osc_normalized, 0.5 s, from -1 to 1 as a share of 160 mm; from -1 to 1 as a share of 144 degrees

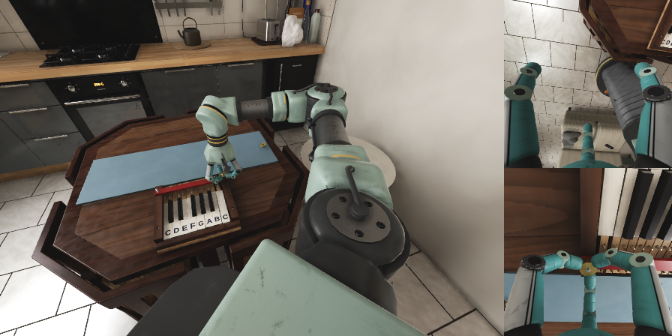R 419 -410 806, 0 0 -100, 91 41 0, 18, tips 0 -17 131, 17 4 131, -12 11 131. L 523 136 1081, 0 0 -100, 0 -100 0, 142, tips 0 82 147, 71 -41 147, -71 -41 147. Base. Head -56 43. Camera 72 -71 1294, 41 -61 -68, -83 -56 0

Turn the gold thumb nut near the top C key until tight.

[-0.001, 0.000, 0.003, 0.000, 0.001, -0.007, 0.94, 0.000, -0.053, 0.034, 0.087, 0.010, 0.056, -0.060, 0.061, 0.056, 0.000, 0.000, 0.000, 0.000, 0.000, 0.000, -1.00, 0.000, 0.000, 0.000, 0.000, 0.000, 0.000, 0.000, 0.000, 0.000, 0.000, 0.000, 0.000, 0.000, 0.000]
